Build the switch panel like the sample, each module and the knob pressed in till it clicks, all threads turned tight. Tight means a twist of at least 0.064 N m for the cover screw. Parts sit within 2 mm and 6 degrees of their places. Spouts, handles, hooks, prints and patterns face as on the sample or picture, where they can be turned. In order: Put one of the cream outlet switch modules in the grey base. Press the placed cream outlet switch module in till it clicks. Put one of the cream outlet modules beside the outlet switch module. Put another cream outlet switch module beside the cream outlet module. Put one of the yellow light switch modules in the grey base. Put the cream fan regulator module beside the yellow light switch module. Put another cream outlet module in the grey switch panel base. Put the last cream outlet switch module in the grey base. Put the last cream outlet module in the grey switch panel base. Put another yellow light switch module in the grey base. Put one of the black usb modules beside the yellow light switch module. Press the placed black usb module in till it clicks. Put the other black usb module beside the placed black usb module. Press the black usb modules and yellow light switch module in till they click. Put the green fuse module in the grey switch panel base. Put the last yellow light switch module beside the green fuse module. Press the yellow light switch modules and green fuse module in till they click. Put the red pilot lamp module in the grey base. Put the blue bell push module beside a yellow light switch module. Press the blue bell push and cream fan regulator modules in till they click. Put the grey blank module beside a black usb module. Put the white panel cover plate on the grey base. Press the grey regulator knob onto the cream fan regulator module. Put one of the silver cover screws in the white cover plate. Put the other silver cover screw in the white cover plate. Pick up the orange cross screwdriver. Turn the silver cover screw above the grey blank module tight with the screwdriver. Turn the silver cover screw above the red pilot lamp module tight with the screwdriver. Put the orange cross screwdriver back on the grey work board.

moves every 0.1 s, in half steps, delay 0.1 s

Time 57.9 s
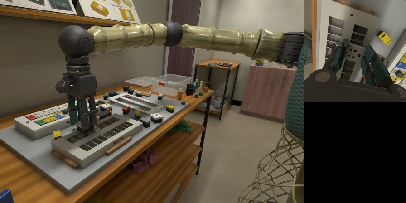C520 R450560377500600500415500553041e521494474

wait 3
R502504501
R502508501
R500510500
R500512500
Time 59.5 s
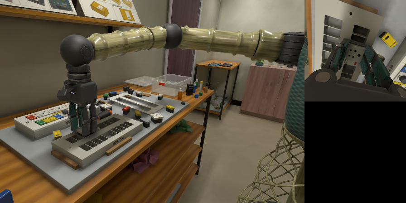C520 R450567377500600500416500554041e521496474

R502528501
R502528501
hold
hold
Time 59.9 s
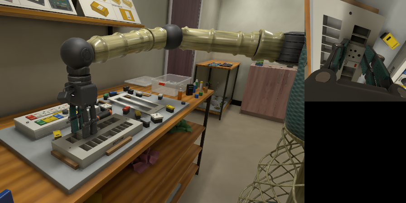C520 R450568377500600499416500554041e521498474

R502514501
R502500501502500501510
R502498501500500500507
hold
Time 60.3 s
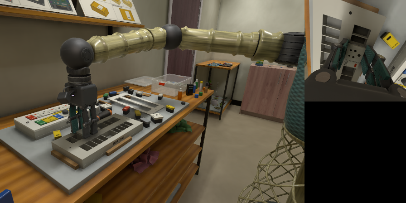C520 R450568377500600500416500554051e521497474

hold
R501496498
R498488499
R500478500500498500505
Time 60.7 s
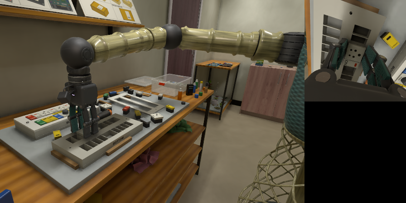C520 R450567377500600500416500554048e521497474

R506482508500492500500
R514494520500484500500
R524500540500474500500
R534498556500466500500
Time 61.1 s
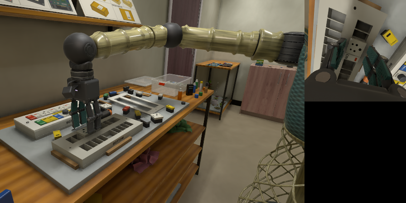C520 R452565381500600500411500546053e522495477

R544496574500464500500e528502586
R553498586501464498500e537504597
R555500593501464498500e540506598
R555498593501464498500
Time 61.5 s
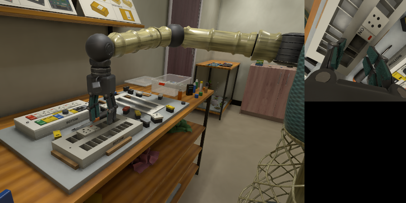C520 R462565398500600500402500520053e528495495

R557500593501464498500
R557502593501464498500
R557500593501464498500
R557500593501464498500
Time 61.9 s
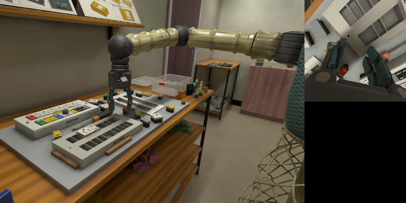C520 R474564418499600500400499493053e539495516

R557498593501462498500e565508581
R555498593501462498500e568512578
R555500593501464498500
R557498593501464498500
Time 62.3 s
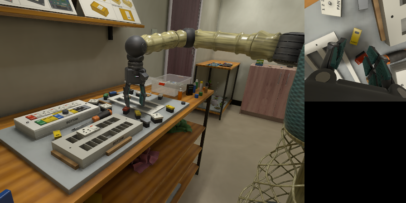C520 R486564439499600500406499465053e554497535

R557498593501464498500
R557500593501464498500
R555502593501464498500
R555500593501464498500
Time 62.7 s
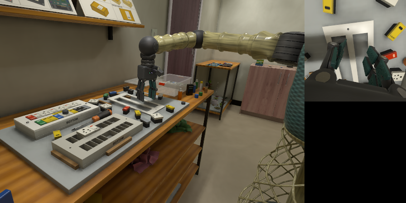C520 R498565459499600499420499441053e572498551

R556498591501464498500
R558498591501464498500
R556498591501464498500
R551500585501464498500
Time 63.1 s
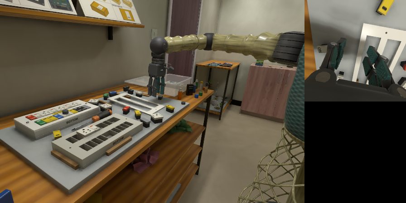C520 R510565480500600499439499421053e594501564

R543502572502464501500
R536504557502464501500
R525506538501472498500
R514508522501480498500
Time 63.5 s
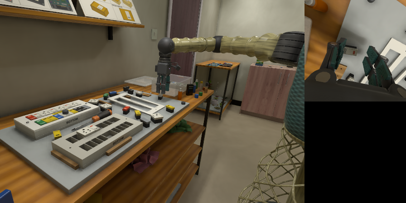C520 R519565495499600500462499407053e612504571

R506506508
hold
R500498500500500500500
hold
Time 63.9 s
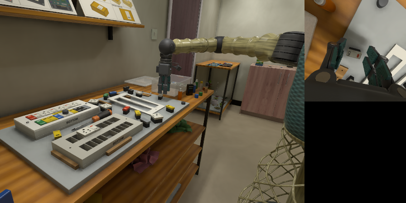C520 R520566497500600500469500405053e615505571

hold
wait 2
R501498496
hold
hold
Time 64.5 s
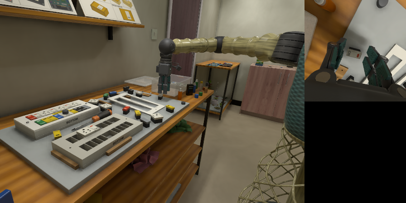C520 R520566497500600500469500405053e615505571

hold
R496506499
R494514498
R498520499500498500500
R501522498
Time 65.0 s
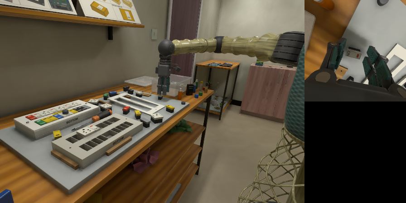C520 R519568497500600500469500405053e614505571

R501518498
R501510498
hold
hold
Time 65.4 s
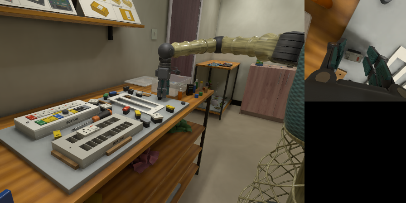C520 R519572497500600499469500405053e614505571

R500500500502500501479
hold
R501498498
hold
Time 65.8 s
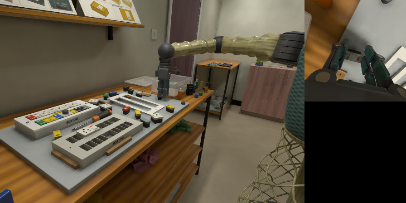C520 R519572497500600500469500405041e614505571

hold
hold
R501488498
R499474497500502500500
R495460490500508500500
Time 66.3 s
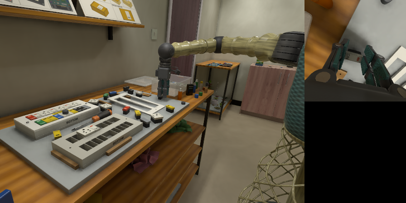C520 R519571497500600500469500405041e614505571

R488452479500514500500
R478454461500524500500
R465464442500532500500
R454480423501534498500
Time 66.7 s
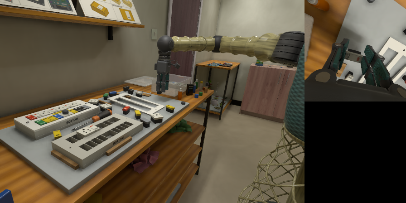C520 R517562492500600500459500409041e609504570

R448494410500532500500e403484463
R446500405499532502500e400488453
R447500408500534500500e405486451
R447498408499534502500e407484445
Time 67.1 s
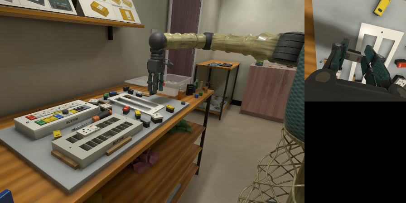C520 R506559474500600500437500422041e589500561

R446500405499534502500e410488442
R447500408499534502500e415488439
R447500408499534502500e418490436
R447500408499534502500e420490431
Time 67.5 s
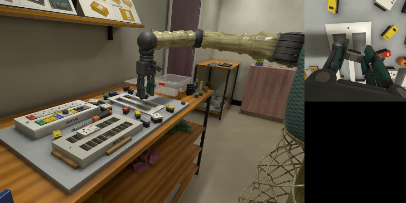C520 R494559453501600500419501441041e568497548

R445500407499534502500e423494427
R445498407499534502500
R447498408499532502500
R447500408501532503500
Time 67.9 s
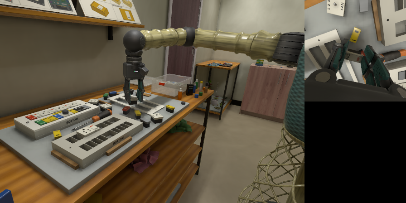C520 R482559433501600500407500464041e551495532

R445498407502534501500
R447498408500534500500
R447500408499534502500e447500412
R447500408499534504500e452504412
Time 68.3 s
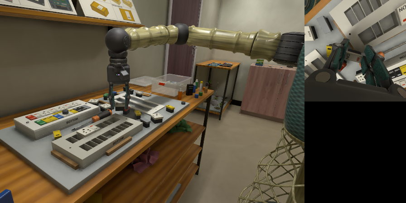C520 R470559413501600500401501489041e537493513

R447500408499532502500e454504406
R446498410499532502500e457504403
R446500410501534503500
R446500410501534503500
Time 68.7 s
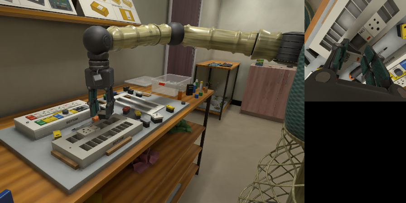C520 R458559392501600500401501515041e526493492

R449500413499534502500
R457500428499534502500
R466500446501532503500
R476502464501526503500
